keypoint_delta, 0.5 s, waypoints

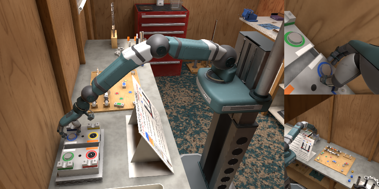R -322 745 710, 0 100 0, -97 0 -25, 41, tips 15 19 124, 24 75 125, 7 75 125. Base. Camera 846, 1 58 81, 100 -2 0

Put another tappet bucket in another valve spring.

R528444583506500494494499506t500497500i500502500m500502500 B500500500
